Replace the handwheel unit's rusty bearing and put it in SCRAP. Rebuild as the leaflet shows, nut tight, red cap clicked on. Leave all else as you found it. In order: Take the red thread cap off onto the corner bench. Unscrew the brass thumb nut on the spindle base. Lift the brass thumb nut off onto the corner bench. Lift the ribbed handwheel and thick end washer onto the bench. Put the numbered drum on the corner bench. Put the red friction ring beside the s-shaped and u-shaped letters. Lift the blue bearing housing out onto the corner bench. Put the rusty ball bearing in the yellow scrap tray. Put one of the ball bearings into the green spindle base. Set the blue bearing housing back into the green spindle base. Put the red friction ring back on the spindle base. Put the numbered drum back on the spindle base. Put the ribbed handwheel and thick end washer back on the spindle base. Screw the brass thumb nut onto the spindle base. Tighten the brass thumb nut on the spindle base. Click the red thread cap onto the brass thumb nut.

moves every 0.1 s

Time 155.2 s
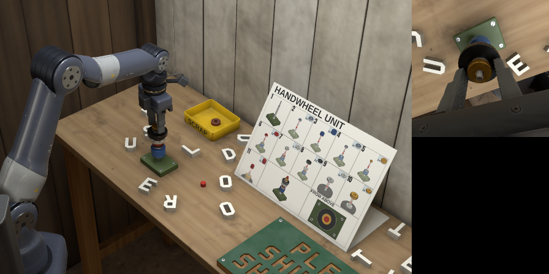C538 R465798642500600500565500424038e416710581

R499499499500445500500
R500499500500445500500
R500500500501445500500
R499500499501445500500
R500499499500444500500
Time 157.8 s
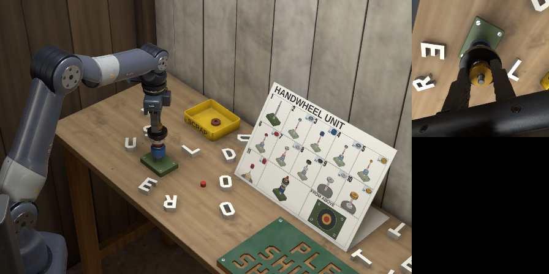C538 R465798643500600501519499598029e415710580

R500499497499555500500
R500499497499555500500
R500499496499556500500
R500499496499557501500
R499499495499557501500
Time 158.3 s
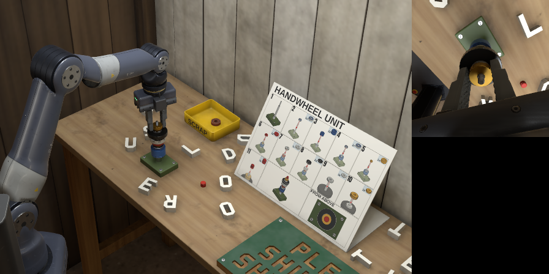C538 R465798643501600501594499534029e415710580

R499499495499556501500
R498499495498556501500
R498499495498557501500
R497499495499557501500
R497499495499557501500
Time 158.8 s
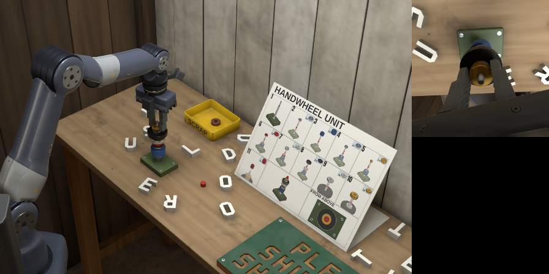C538 R466798643501600501576499435029e415710581

R496499495499556502500
R496499496499556502500
R495499496499556502500
R495499497500556502500
R495499497500557502500
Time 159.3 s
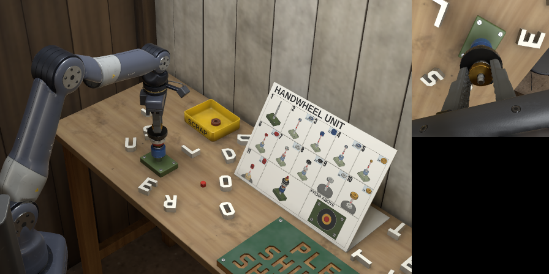C538 R466798643501600500483500402029e416710580

R495499498500557501500
R495499498500556501500
R495499499500556501500
R495499499500556501500
R496499500500556501500
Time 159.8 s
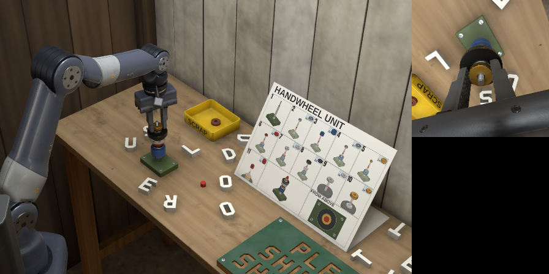C538 R466798642501600500406501466029e416710580

R496499500500557501500
R497499500500551501510
R497499500500532501509
hold
R499500500501502500500
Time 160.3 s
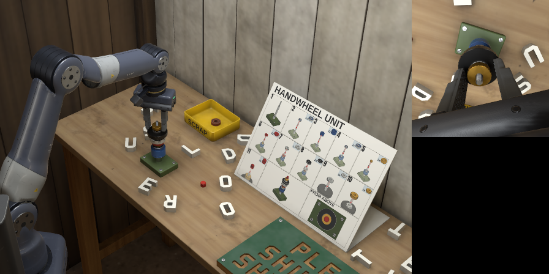C538 R465798642500600500403500525038e415710581

R500500500501497500500
R500499499500477500500
R500499499500456500500
R499500500500446500500
R499500500500444500500
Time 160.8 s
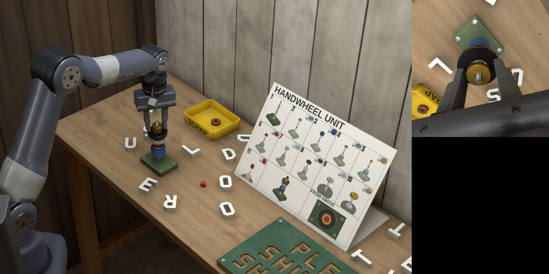C538 R465798642500600500407500462038e415710580

R500499499500445500500
R500499499501443500500
R500499499501444500500
R500499499500444500500
R500500500500444500500
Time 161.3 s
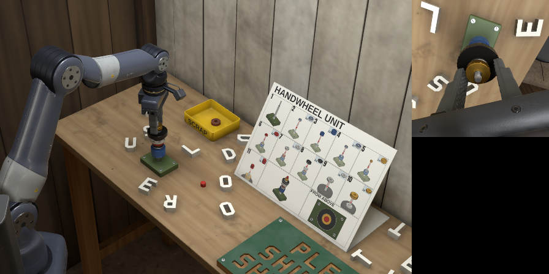C538 R465798642500600500487500401038e415710580

R499500500500444500500
R499499499500445500500
R500499499500445500500
R500500500500444500500
R500500500500445500500
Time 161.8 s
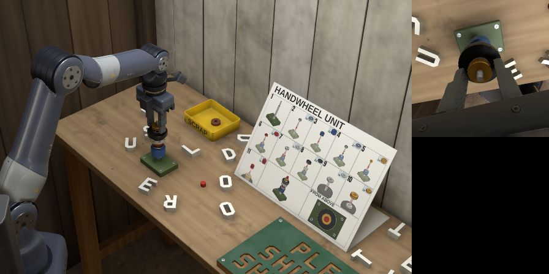C538 R465798642500600499579500439038e416710581

R499499499501444500500
R499499499501444500500
R500499499500445500500
R500500500500444500500
R500500500500444500500
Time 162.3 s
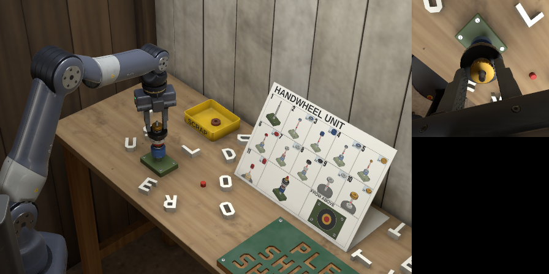C538 R465798642500600500592500538038e416710581

R500499499500444500500
R499499499501445500500
R499499499501445500500
R500499499500445499500
R500500500500443499500
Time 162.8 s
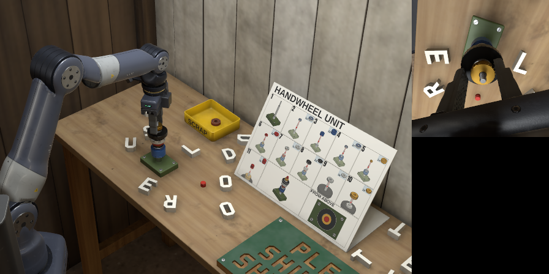C538 R465798642500600500513500599038e415710580

R500500500500443500500
R500500499500449500500
R500499499501469500500
R499499499501488500500
R499499500500498500500
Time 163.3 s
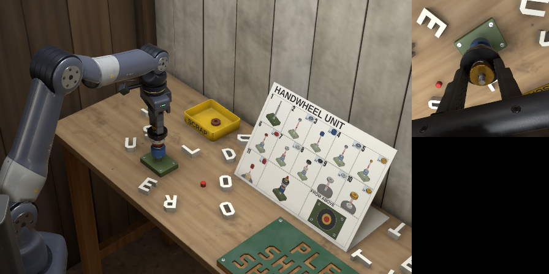C538 R465798642500600500455500589038e415710580

R500500500500500500462
hold
hold
hold
hold
hold
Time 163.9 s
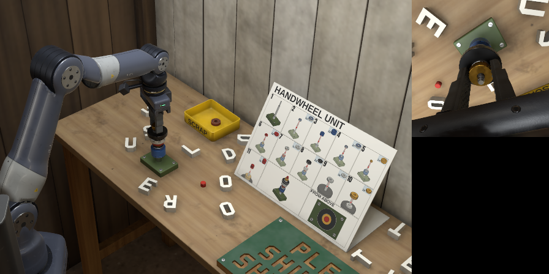C538 R465798643500600500455500589029e415710580

R499499499500522500500
R499499499499544500500
R500499498499552500500
R500499498500553500500
R500499498499553500500
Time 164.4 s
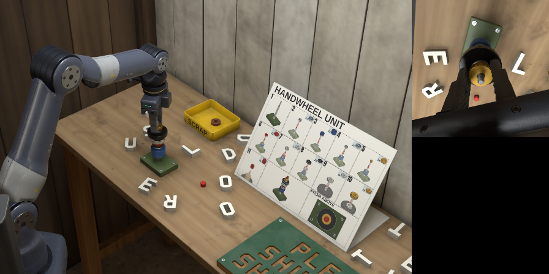C538 R465798643501600500534499594029e415710580

R500499497499553501500
R499499497500553501500
R499499496499553500500
R499499496499553500500
R499499496499553501500
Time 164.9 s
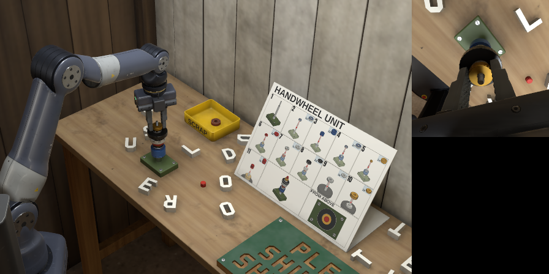C538 R465798643501600501597499524029e415710581

R498499496499553501500
R498499495499553501500
R497499495499553501500
R497499495499554501500
R497499496499553502500
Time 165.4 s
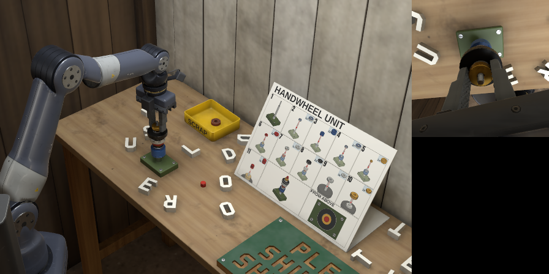C538 R466798643501600501573500432029e415710580

R496499496499551502500
R496499496499542501500
R496499497499533501500
R497499498500529501500
R499499498500527501500
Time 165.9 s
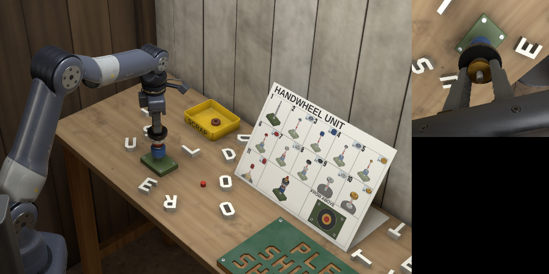C538 R465798643500600500512500401027e415710581

R499499498500527501500
R499499498500527500500
R499499498500528500500
R499499497500527501500
R499499497500521501500
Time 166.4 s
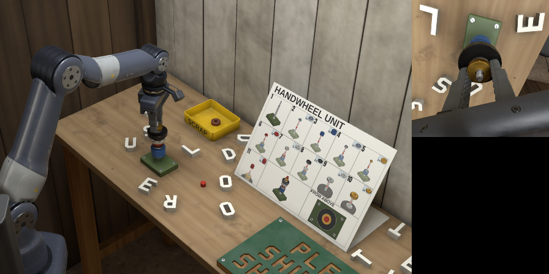C538 R465798643500600501470501405028e415710581

R500499499500496500500
hold
hold
hold
hold
R500499499500501500516
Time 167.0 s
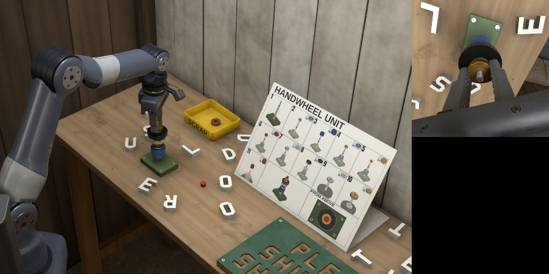C538 R465798643500600501473501404027e416710581

hold
hold
hold
R500499499
R505496497499501499500
R511493495499502499500
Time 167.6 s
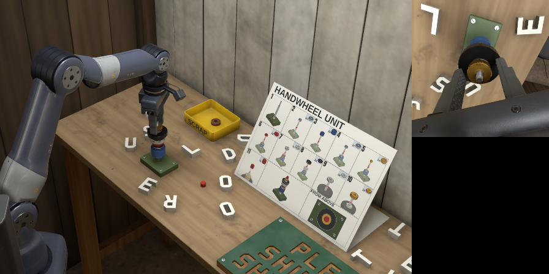C538 R466798642500600500472500404043e416710581

R517494493500503500500
R521497488500504500486
R528504481500504500500
R535512474500505500500
R539520470500506500500
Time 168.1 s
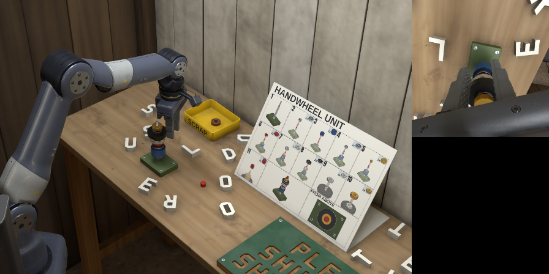C538 R480799634500600500465500406029e423713578

R537525471500505500500
R534532473500504500500
R530536476500503499500
R522538482
R514537488
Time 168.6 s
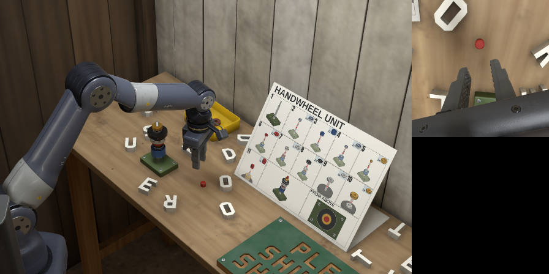C538 R497817621500600500459500409029e435720577

R506528494500499499500
R502517497
R500507499500499500500
R499502499
hold
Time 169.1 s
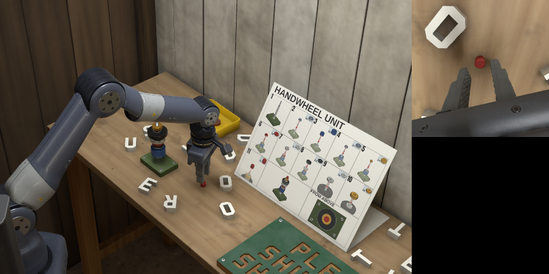C538 R499826619500600500460500408029e439724578

hold
R499506501
R499514501
R499517500
R499515500
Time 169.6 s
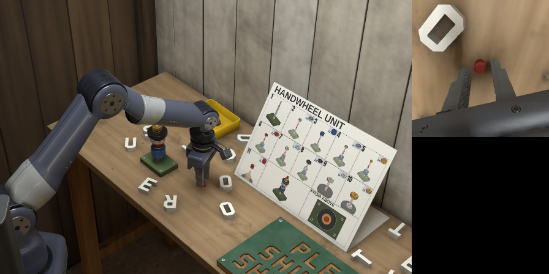C538 R499830620500600500460500408029e440726579

R499508500
R500502500
hold
hold
R499499499500500500471
hold
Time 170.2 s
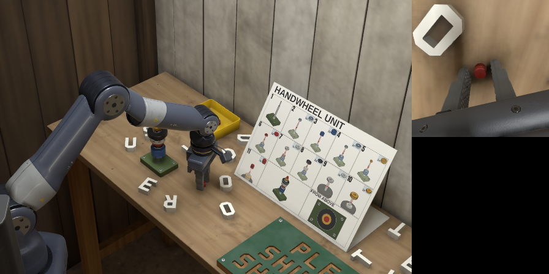C538 R499833620500600500460500408029e441727580

hold
hold
hold
hold
R499498500
R499492500
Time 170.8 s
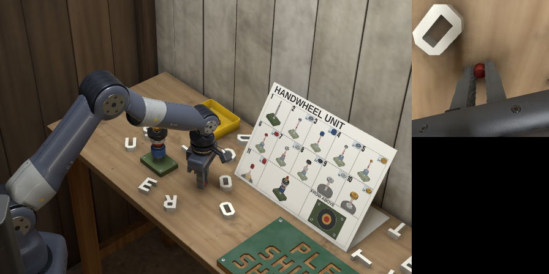C538 R499832620500600500460500408015e441727580

R500484500500499500500
R500472500500493500500
R498464500500488500500
R495461502500484500500
R494460504500482500500
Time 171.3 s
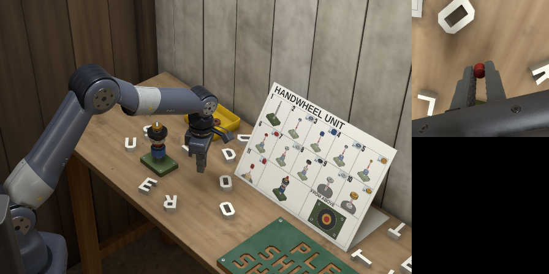C538 R498818620500600500476500403015e436721577

R492463506500481500500
R489466507500481500500
R485468509500481500500
R484470510500481500500
R482475512500481500500
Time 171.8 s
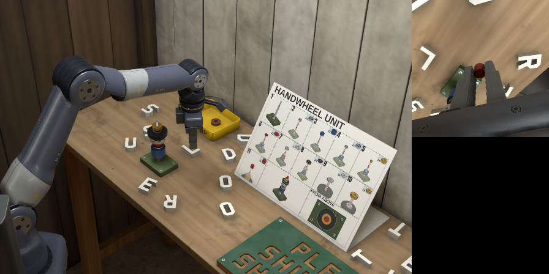C538 R491798625501600500515500401015e428714575

R480479513500481501500
R479482514500481501500
R478485515501481500500
R477489515501482500500
R477491515500482500500
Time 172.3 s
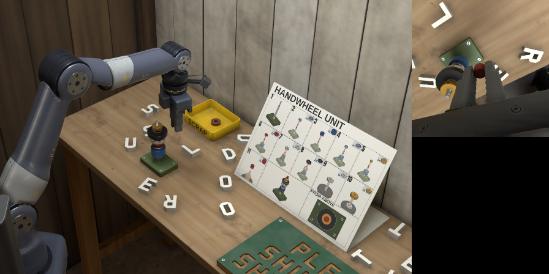C538 R479790633500600500548500412015e421710576

R477493515500481500500
R476495516500481500500
R476498515500482500500
R479499513500484500500
R484500510500488501500
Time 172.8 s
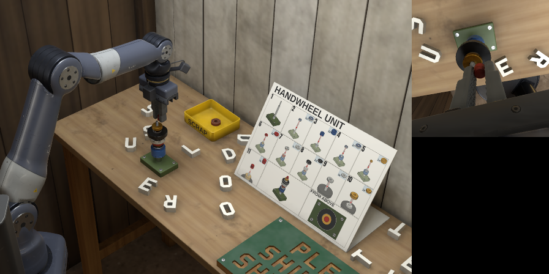C538 R467789641500600500574500433015e415709578

R490500506500492501500
R496500502
R499500500501499500500
hold
hold
